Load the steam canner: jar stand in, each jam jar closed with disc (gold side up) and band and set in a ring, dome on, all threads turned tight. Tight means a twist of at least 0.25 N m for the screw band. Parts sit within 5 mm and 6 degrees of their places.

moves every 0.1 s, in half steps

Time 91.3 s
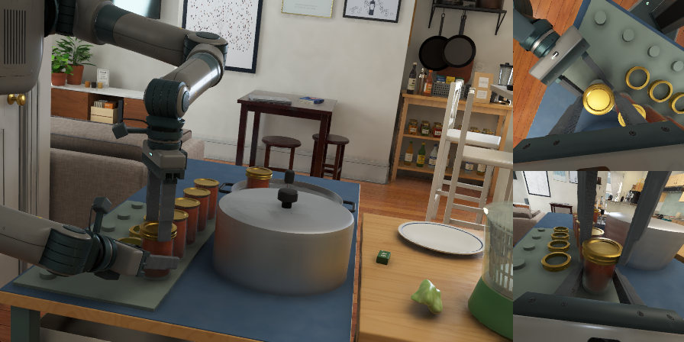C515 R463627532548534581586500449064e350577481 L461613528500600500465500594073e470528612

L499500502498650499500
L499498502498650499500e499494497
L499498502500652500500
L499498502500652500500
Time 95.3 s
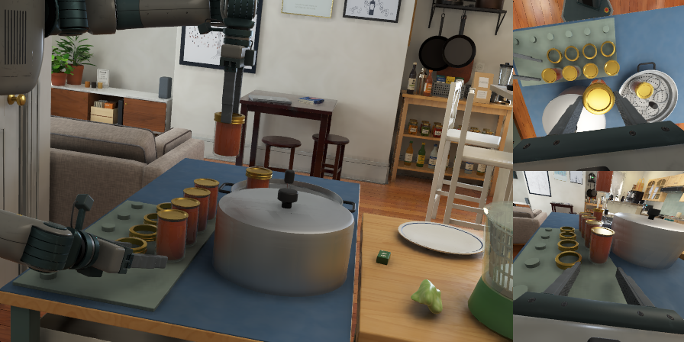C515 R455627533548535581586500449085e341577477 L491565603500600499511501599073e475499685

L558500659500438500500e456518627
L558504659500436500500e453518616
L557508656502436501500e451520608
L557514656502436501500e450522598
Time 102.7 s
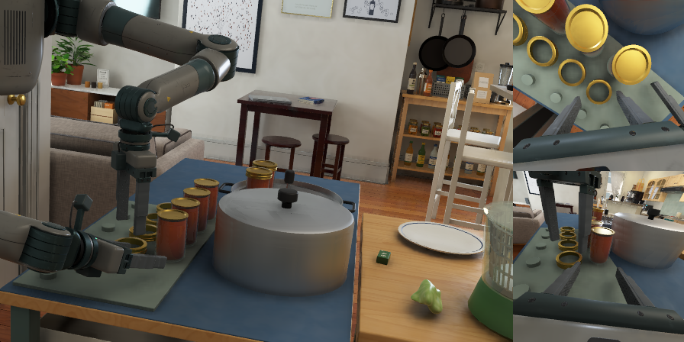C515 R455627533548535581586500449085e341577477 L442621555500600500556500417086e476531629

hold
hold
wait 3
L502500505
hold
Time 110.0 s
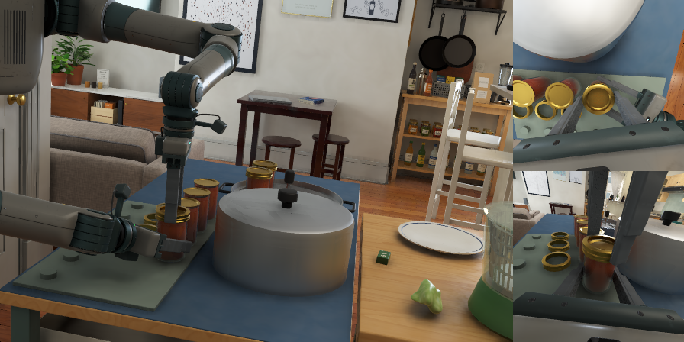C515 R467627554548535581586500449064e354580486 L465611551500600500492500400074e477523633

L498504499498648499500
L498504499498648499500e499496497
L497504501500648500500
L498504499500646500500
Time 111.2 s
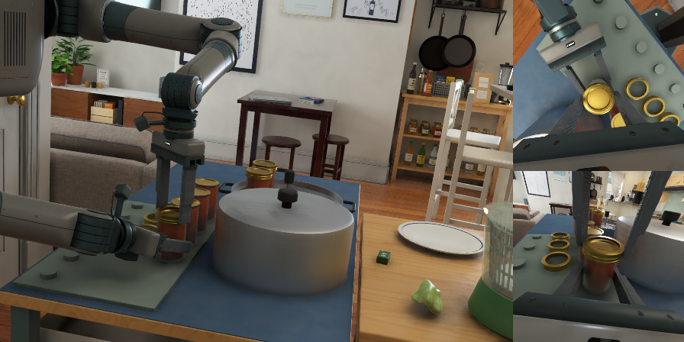C515 R467627554548534581586500449064e354580486 L465612551500600500440500580074e477520631

L497502501498646499500e499496497
L497502501498648499500
L497502501500648500500
L498502499500648500500e498500495
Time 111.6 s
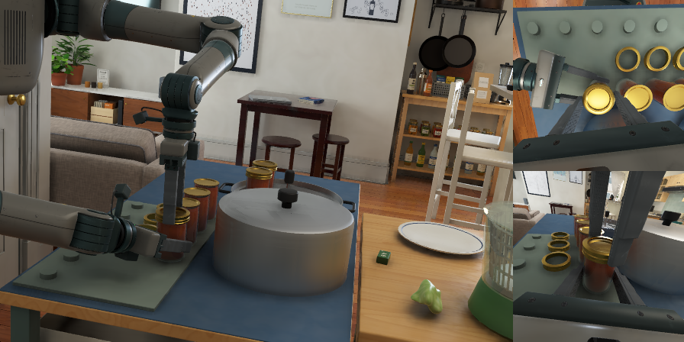C515 R467627554548534581586500449064e354580486 L465612551500600500516500599074e477519631

L498502499500646500500
L497502501500646500500e499496497
L497502501500646500500
L497502501500648500500
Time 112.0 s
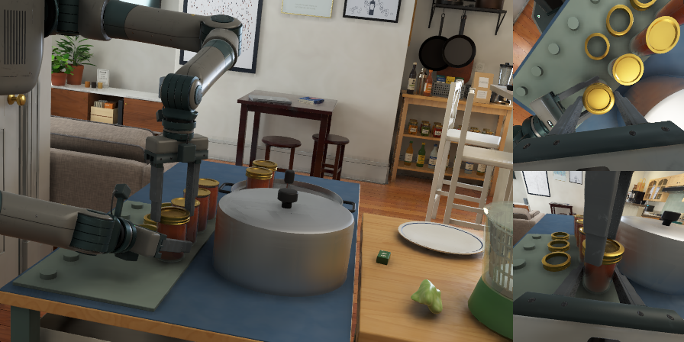C515 R467627554548534581586500449064e354580486 L465612551500600500582500558074e477518631

L497502501500640500500e499498497
L497502501500604500500
hold
hold
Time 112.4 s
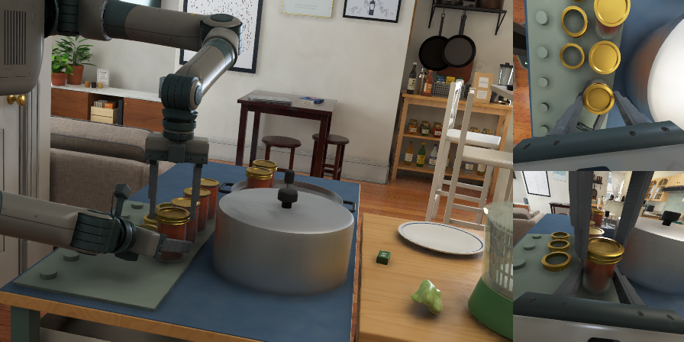C515 R467627554548534581586500449064e354580486 L465612551500600500600500508074e477518631

hold
hold
hold
L498500499500502500510
L498500499500500500508
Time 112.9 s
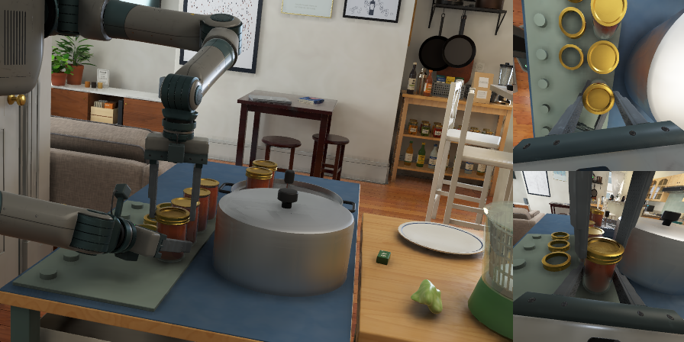C515 R467627554548535581586500449064e354580486 L465612551500600500600500506081e477518631

hold
L497498501498500499500
L497498501498476499500
L499498502498432499500
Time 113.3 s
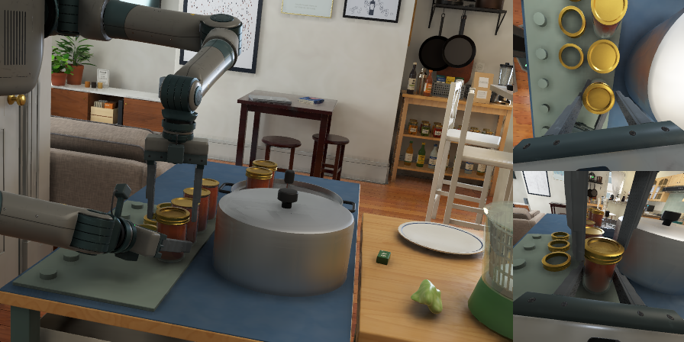C515 R467627554548535581586500449064e354580486 L465613550500600500600500508082e477518631

L499498502500390500500e499508497
L498498503499364502500
L496498503499354502500e499504497
L496498503500350500500
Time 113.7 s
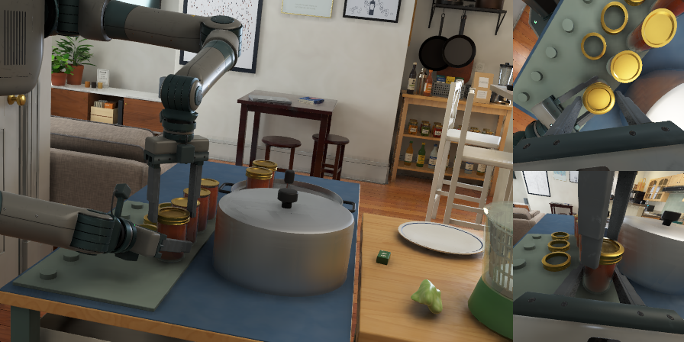C515 R467627554548535581586500449064e354580486 L465613551500600500574500567082e477519631

L499498502500350500500
L499498502500348500500e498510495
L499498502500348500500
L499498502500348500500e498506495
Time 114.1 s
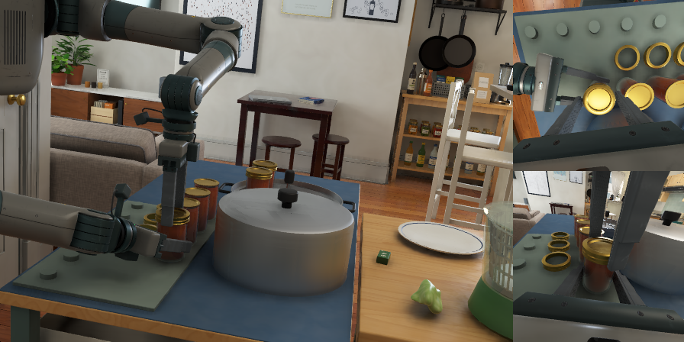C515 R467627554548535581586500449064e354580486 L465612550500600500500500600082e477519631

L499498502500350500500
L499498502500350500500
L497498501500350500500e498508495
L497498501500350500500
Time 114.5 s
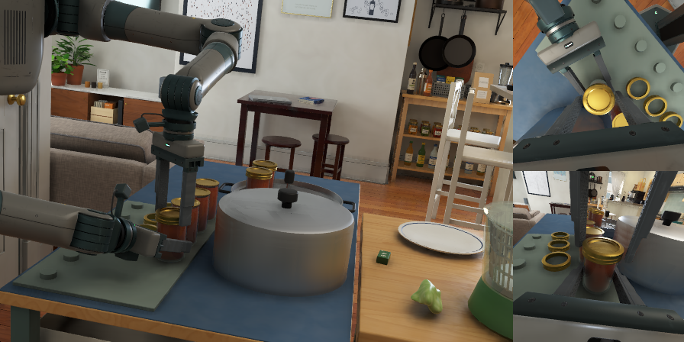C515 R467627554548535581586500449064e354580486 L465612551500600500426500568082e477521632

L497498501500374500500
L497498501500418500500
hold
hold
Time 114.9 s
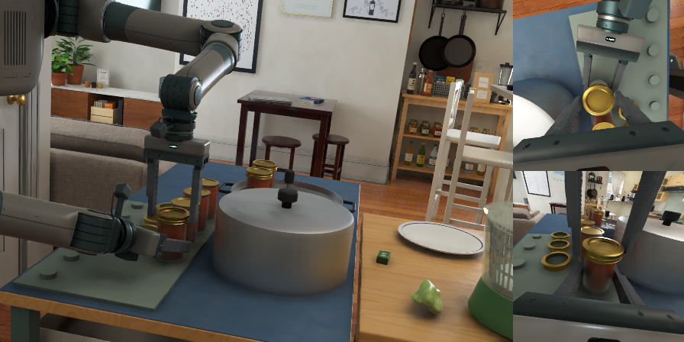C515 R467627554548535581586500449064e354580486 L465612550500600500402500519082e477521632

hold
hold
L499498502500500500486
hold
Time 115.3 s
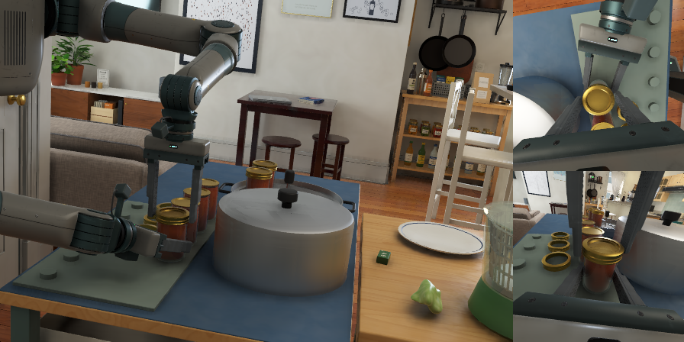C515 R467627554548535581586500449064e354580486 L465612550500600500402500518073e477521632

hold
hold
L498498503500524500500
L498498503500568500500e499494497
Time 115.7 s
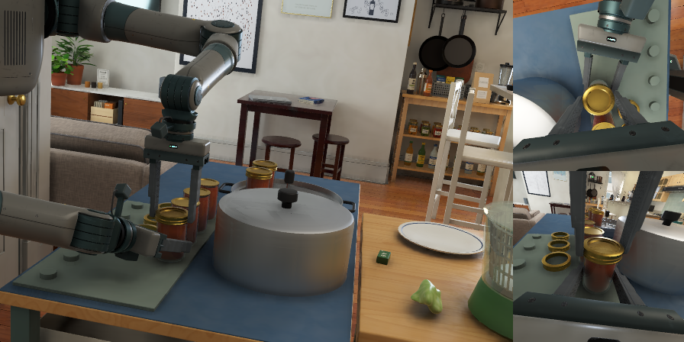C515 R467627554548535581586500449064e354580486 L465612550500600500403500523073e477521632

L499500502500612500500
L499500502500638500500
L499500502500646500500e498498495
L499500502500648500500
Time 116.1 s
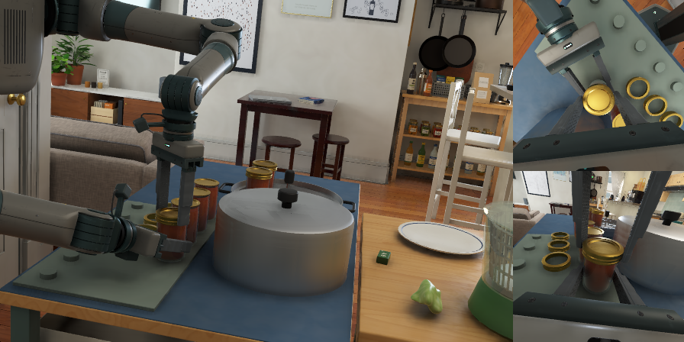C515 R467627555548535581586501449064e354579486 L465613551500600500443500582073e477520632

L499500502500650500500e499492490
L500500500500650500500
L500500500498652499500
L500500500498652499500e499496497
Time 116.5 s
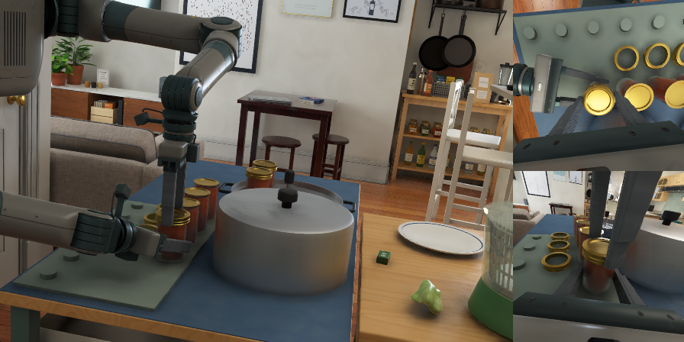C515 R467627554548534581586501449064e354580486 L465613551499600500511500599073e477519631

L500500500498652499500
L499500497498650499500
L499500497498650499500e498498495
L499500497498650499500
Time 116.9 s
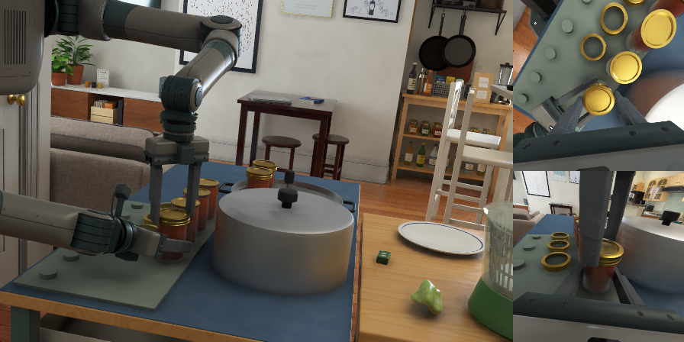C515 R468627554549534580585500448064e354580486 L465613551500600500586500551074e477519631

L499500497498626499500
L497500498498586499500
hold
hold
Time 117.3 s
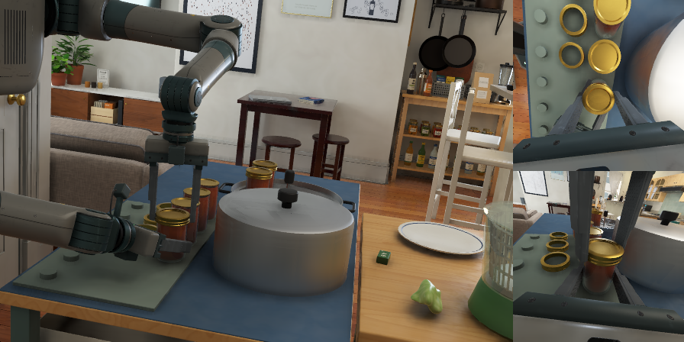C515 R468627554549534580585500447063e354580486 L465613550500600500600500509073e477518631

hold
hold
R496498503500496500522 L496498503500506500490
hold
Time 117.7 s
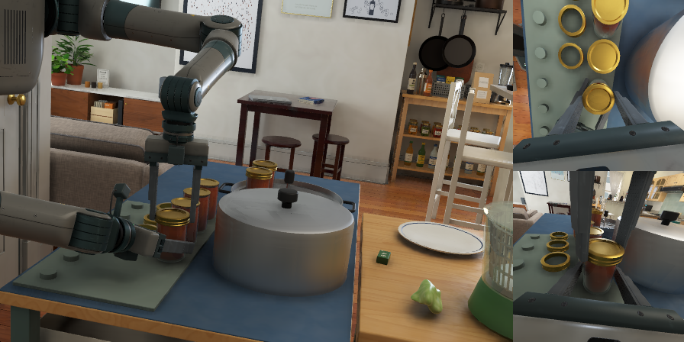C515 R467628555549535580585500448086e354580486 L465613550500600500600500506073e477518631

hold
hold
hold
L498496503
L499490502
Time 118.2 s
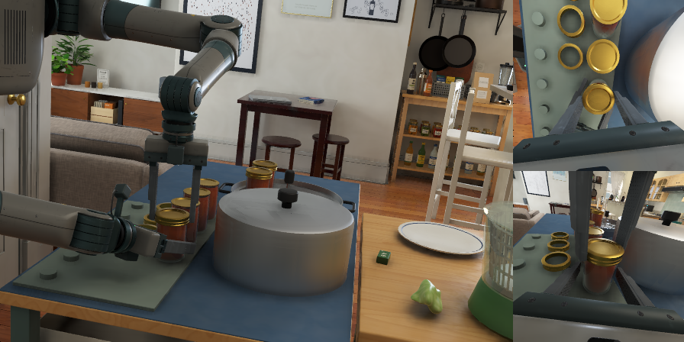C515 R467627554548534581586500449085e354580486 L465613550500600500600500505073e477518631

L497478501500498500500
L497458501500494500500
Re505500503 L497430501500486500500e501460503
L499402502500478500500e502444505
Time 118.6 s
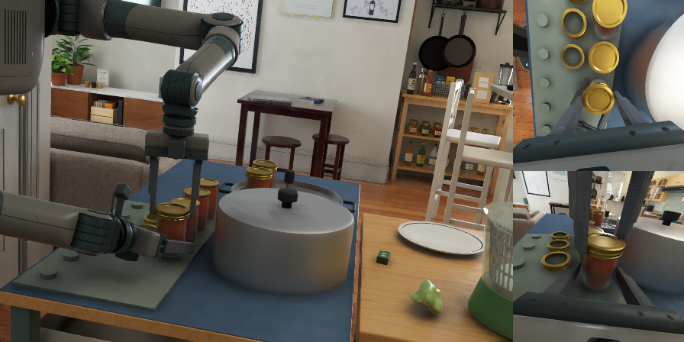C515 R468627554548535581586500449085e354580486 L465610551500600500600500507073e477516631

L503380506500462500500e502430517
L510366515500448500500e502426529
R492498502 L525366537500426500500e504426550
R486496504 L543372558500410500500e505428569
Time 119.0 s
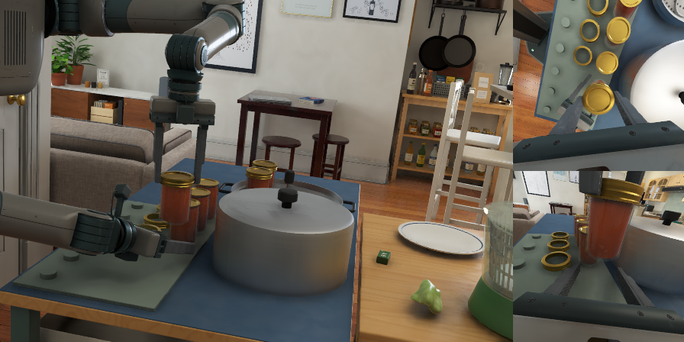C515 R467627555548534581586500449085e354580486 L467590552500600500594500533073e478504635

R470498504 L566392587500396500500e505436592
R457498508 L580412607500390500500
R455498507 L592434623500386500500
R461496508 L598450628500384500500e499480621
